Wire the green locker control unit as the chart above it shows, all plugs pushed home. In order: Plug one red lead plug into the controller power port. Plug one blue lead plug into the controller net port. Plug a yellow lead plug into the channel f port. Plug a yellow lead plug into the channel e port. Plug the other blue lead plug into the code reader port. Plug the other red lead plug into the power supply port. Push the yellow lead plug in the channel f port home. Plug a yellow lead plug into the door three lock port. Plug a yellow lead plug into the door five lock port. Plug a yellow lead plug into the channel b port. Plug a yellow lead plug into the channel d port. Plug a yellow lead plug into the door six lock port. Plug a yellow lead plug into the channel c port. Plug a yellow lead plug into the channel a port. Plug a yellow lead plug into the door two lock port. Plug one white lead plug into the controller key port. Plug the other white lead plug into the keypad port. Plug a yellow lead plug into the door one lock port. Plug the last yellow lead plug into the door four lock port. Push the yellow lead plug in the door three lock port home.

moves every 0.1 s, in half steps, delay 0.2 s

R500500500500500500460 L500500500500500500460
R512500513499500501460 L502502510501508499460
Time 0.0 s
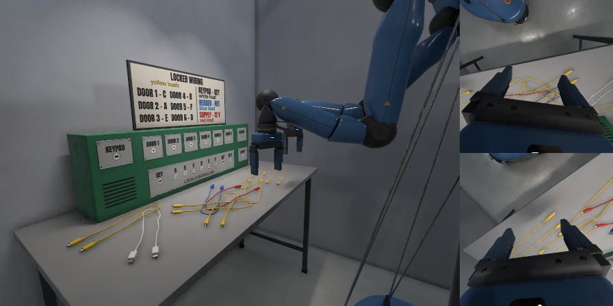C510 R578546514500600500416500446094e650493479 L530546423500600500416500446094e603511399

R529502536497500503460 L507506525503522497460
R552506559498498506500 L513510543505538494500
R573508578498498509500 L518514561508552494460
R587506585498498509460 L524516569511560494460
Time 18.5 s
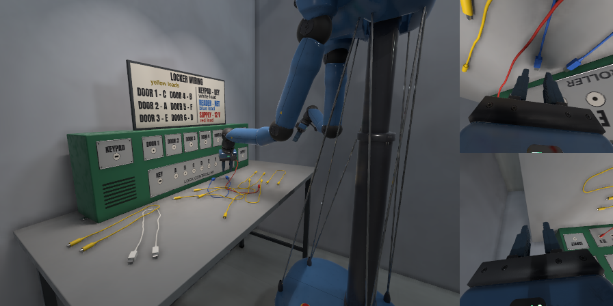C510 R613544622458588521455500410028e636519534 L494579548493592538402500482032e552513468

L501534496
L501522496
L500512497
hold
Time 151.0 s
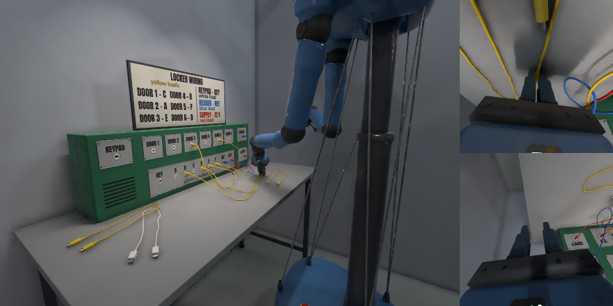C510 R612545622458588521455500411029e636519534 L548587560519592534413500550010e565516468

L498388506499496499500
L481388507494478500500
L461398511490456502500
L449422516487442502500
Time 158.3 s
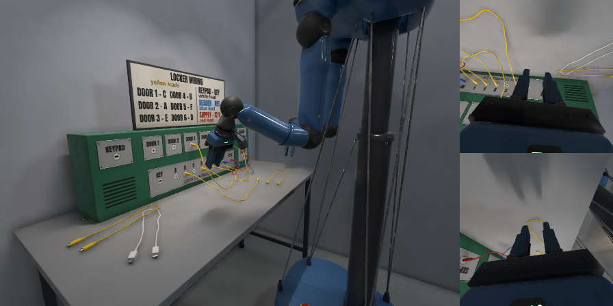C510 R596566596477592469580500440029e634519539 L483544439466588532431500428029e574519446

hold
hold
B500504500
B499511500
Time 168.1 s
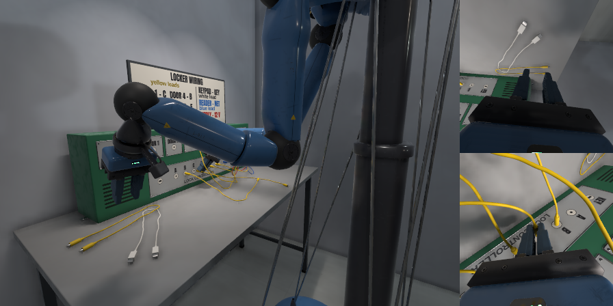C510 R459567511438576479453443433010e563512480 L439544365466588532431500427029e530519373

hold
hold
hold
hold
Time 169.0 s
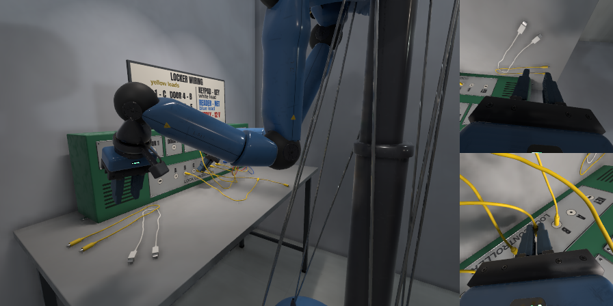C510 R459567511437575480453442433010e563513480 L439544365466588532431500427029e530519373

R492500506
R492500506
R492500506
R489498506
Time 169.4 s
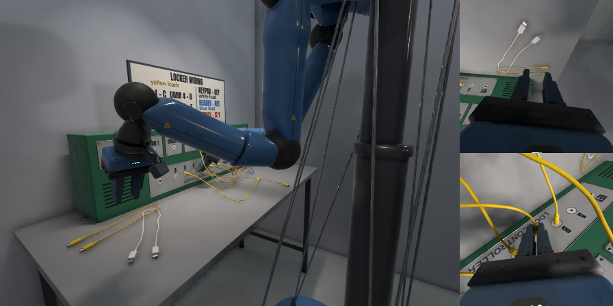C510 R457567511436574481453442433010e562512480 L439544365466588532431500427029e530519373

R488498508
R485498511
R480498514
R477498517
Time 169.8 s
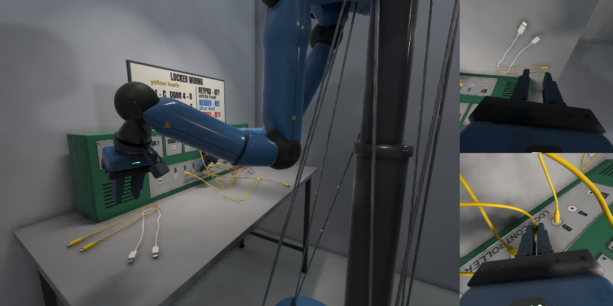C510 R456567512436575480453442433010e560511481 L439544365466588532431500427029e530519373

R474498520
R478498515
R481498515
R491498508
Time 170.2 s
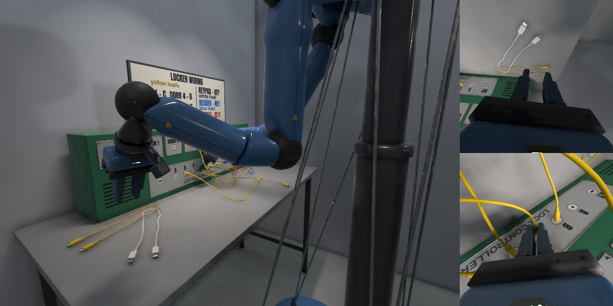C510 R455568513438575479453442433010e557509483 L440544365465588532431500427029e530519373

R500498500
R501498499
R501498499
hold
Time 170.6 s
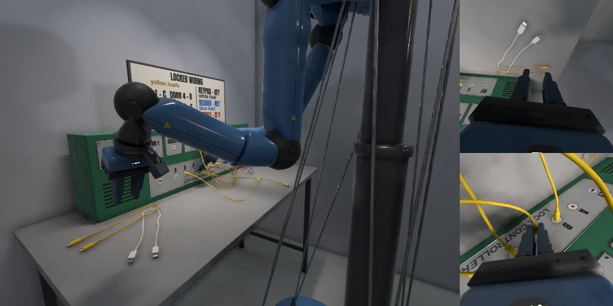C510 R455568513436574481453442433010e559511482 L439545366466588532431500427029e529519373

hold
R501498499500500500516
R501498499
hold
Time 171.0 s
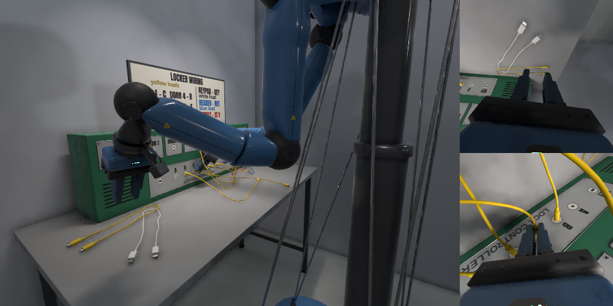C510 R455568513436574481453443433010e559511482 L439544366466588532431500427029e530519373

hold
hold
hold
hold
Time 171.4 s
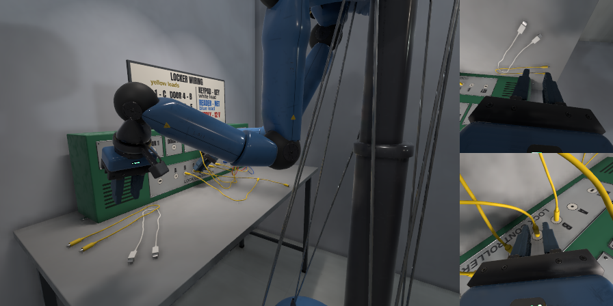C510 R455567513436574481453443433026e559511482 L439544365466588532431500427029e530519373

hold
R525486496 L489512498501486493500
R553474485500500500503 L476526497502470483500
R581482465 L464538498503454476500
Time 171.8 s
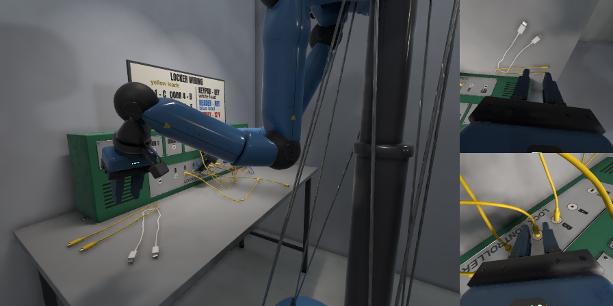C510 R457566512436574481453443433026e562512481 L438546365466589531435501424029e529519373

R600492444 L455546500501442472500
R608500430 L449550503500436470500
R610502427 L448546505497432473500
R611494438503500500500 L448542510493430478500
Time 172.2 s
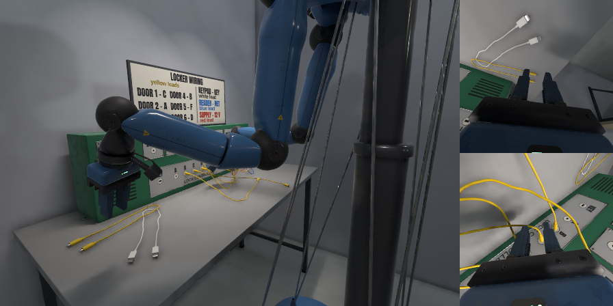C510 R475564504436574481453443433029e576517472 L430554365474594521466512407029e522519371

R611484462508498499500 L449538516489430482500
R598476522517496499500 L450534520487430488500
R583472581524496497500 L450528523485432492500
R576474610528496495500 L451524528484434497500
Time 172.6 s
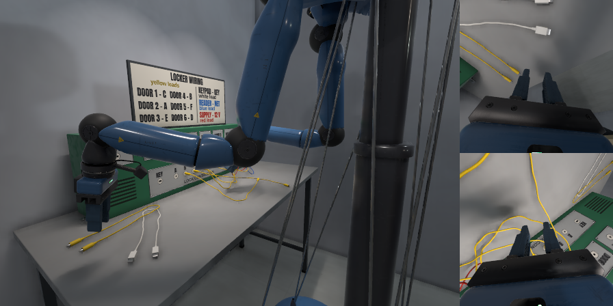C510 R501560496436576486454448428029e600518454 L417565368484599501526505404029e505516372

R574478616528496493500 L451522531483434504500
R580476611528496490500 L454518534482436511500
R590474604526496488500 L457514537482440514500
R599476593525496487500 L461514538484446515500
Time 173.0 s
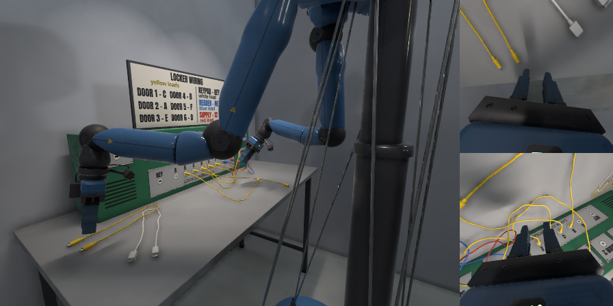C510 R516556517439579499454463419029e598518453 L407569374487598483565496424029e496512376

R609476586523498486500 L468514536487456518500
R615476575520498483500 L479520527491470516500
R617476567517496483500 L490524515495482509500
R614476553516496485500 L495518506499492504500
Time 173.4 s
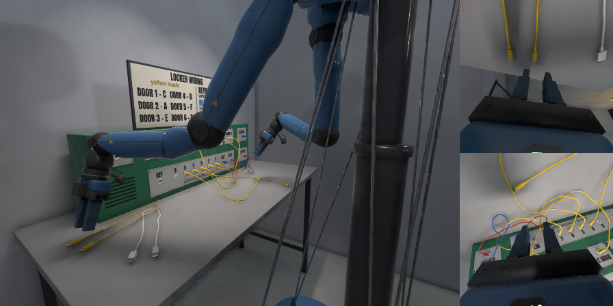C510 R541550539448584513454484413029e592519456 L399574383485593466590499456029e485506384

R606480538513498485500 L497506503500498503500
R585484525509498487500
R559488515506498490500 L501500499
R532494507
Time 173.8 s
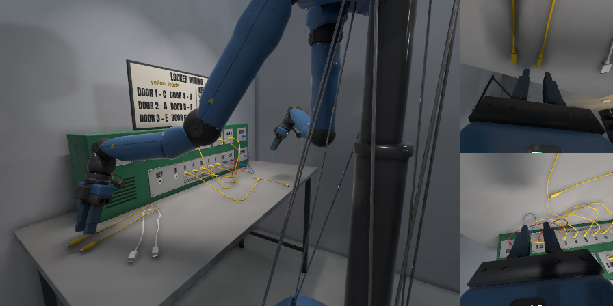C510 R562546547455587519455496411029e591519460 L398576384484592464591500459029e483505385

R510498504 L500500500
hold
R500500500
L500502500
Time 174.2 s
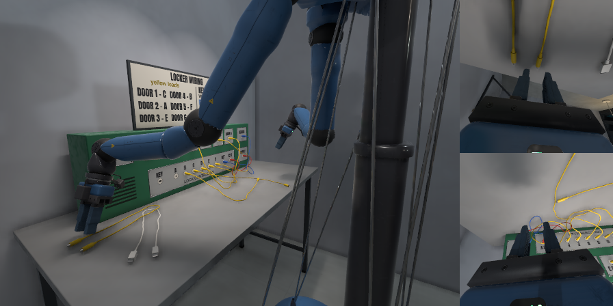C510 R567544549458588521456500410029e591519461 L398576383484592465591500459029e483505385

L501516501
L501532501
L501540501
L503540503
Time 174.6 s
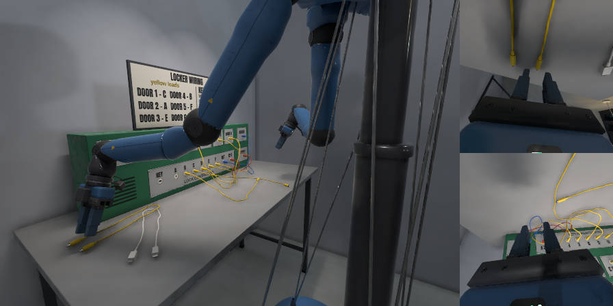C510 R567544549458588521456500410029e591519461 L398579384484592465591500459029e483505385

L503532503
L504522501
L503510500500500500500
hold
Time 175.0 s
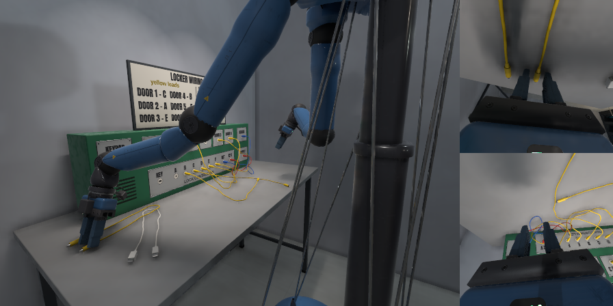C510 R567544549458588521456500410029e591519461 L399587384484592464591500459029e480503386

hold
L503502500500500500471
hold
hold
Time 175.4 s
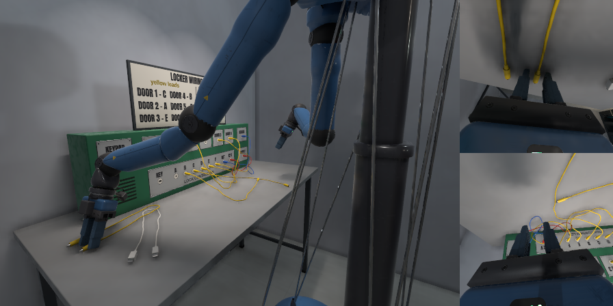C510 R567544549458588521456500410029e591519461 L399587384484592464591500459029e480503386

hold
hold
L500502500
hold
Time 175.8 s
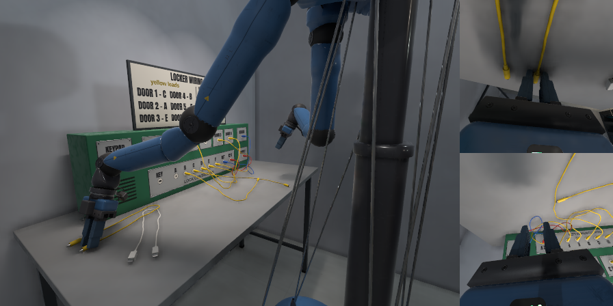C510 R568544549458588521456500410029e591519461 L399587384484592464591500459012e480503386

hold
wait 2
L497474500
L498446509500504500500
L504438546501520499500
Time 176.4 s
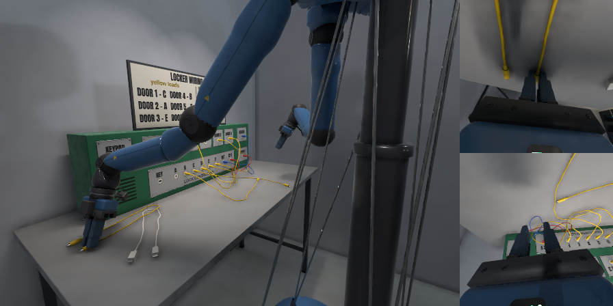C510 R568544549458588521456500410029e591519461 L399587384484592464591500459010e480503386

L512444589501538496500
L520460614502552494500
L525476626504558496500
L532488627503560497500
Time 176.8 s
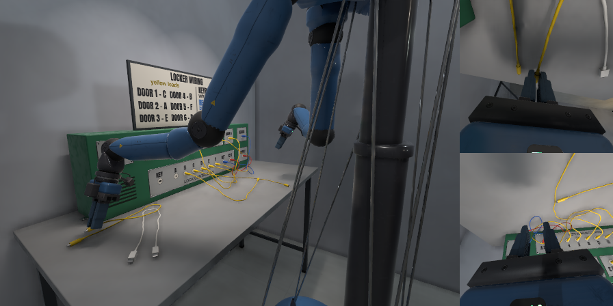C510 R567544549458588521456500410029e591519461 L400574397478593469581499441011e488507389

L537488627503560497500
L544488625503560497500
L551488620504560498500
L559486617503560500500
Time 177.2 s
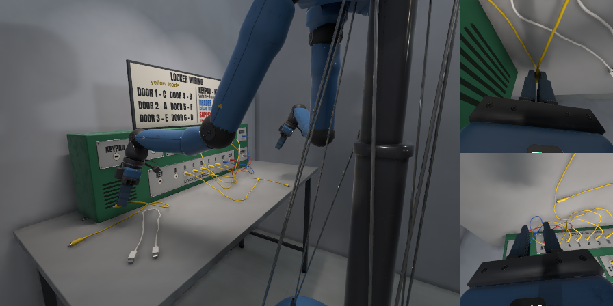C510 R567544549458588521456500410029e591519461 L407571422470594481551499414011e493509394

L566484615501560501500
L570484611501560501500
L576484607501560501500
L581484604503560503500
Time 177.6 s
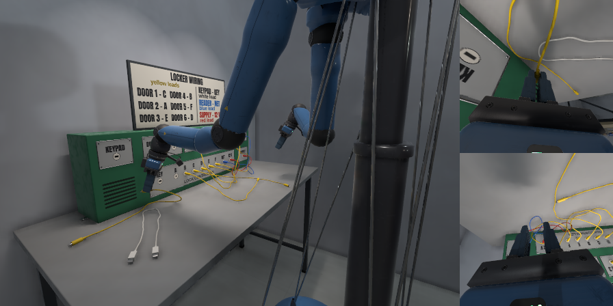C510 R567544549458588521456500410029e591519461 L421568452465594499502500400011e502511399

L581488601502558504500
L569494594502554504500
L550500585503546503500
L516510560501528501500
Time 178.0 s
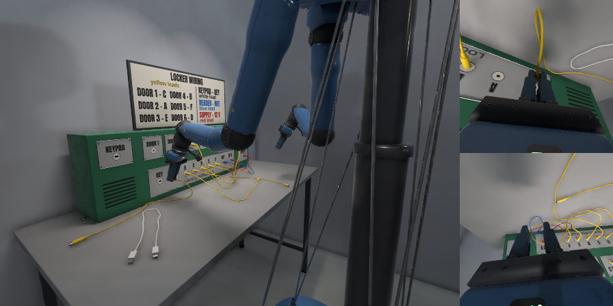C510 R567544549458588521456500410029e591519461 L439565475466593515458499409011e508511403

L486518533
L482512514
L492504503
hold
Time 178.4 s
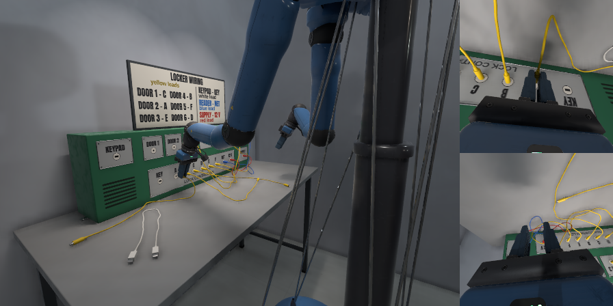C510 R567544549458588521456500410029e591519461 L441567486468592521443499418011e505508408

L501498499501500501500
hold
L500500500
hold
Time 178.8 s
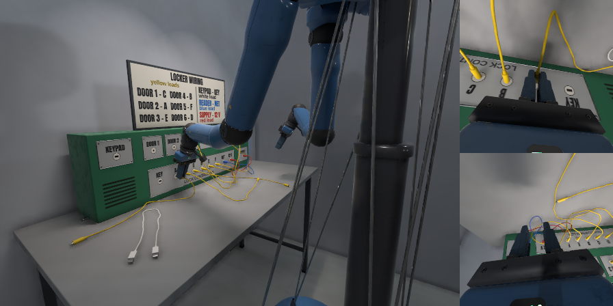C510 R567544549458588521456500410029e591519461 L441567486468592522443500418011e505509408

L497500503
L496498504
L496496504501502499500
L493498505
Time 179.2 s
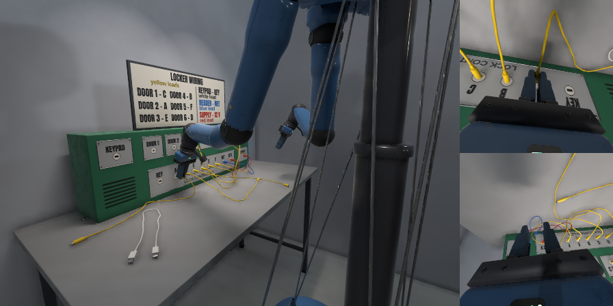C510 R567544549458588521456500410029e591519461 L440568487468592522443500418011e505508408

L489498506500500500500
L488498508
L485498511
L481498512
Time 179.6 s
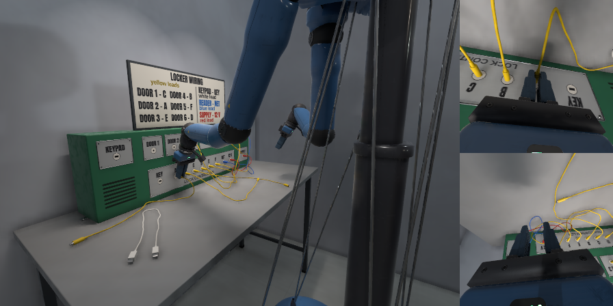C510 R568544549458588521456500410029e591519461 L439567488469592523442500418011e504507409

L475498516
L474498517
L480498514
L481498512
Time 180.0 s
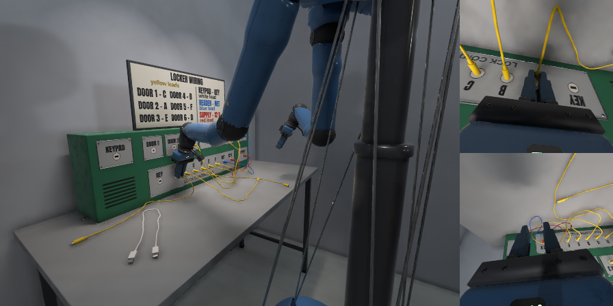C510 R568544548457588521456500410029e591519461 L438568489470593521442500418011e501505412

L490498505
L501498499
L503498497
hold
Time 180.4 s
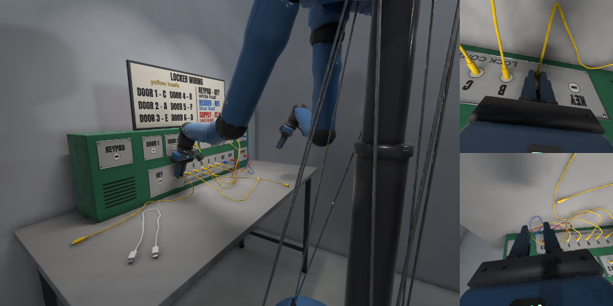C510 R568544549458588521456500410029e591519461 L438568489469593522442500418011e502506411

hold
L501498499500500500515
hold
hold
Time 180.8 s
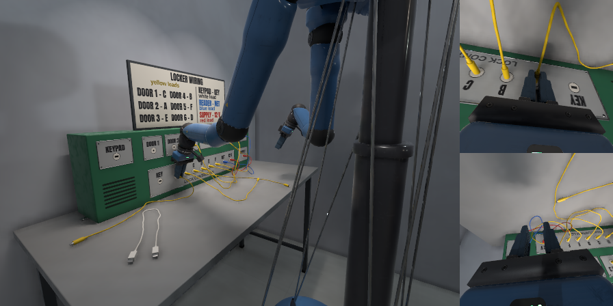C510 R567544549458588521456500410029e591519461 L438568489468592523442500418011e502506411

hold
hold
L500498500
hold
